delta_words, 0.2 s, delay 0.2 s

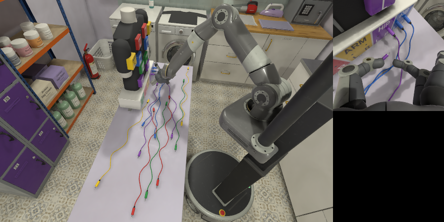R -30 827 1005, -25 76 60, 80 -18 57, 20, tips 0 -23 158, 30 124 157, 0 20 160, -30 125 157. Base. Camera 887, 3 76 64, 100 -3 0

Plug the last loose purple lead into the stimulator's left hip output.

R right 4 down 8 near 14 tipnear 2 cw 4 tipleft 1t500499500i500500500m500500500r500500500 B500500500
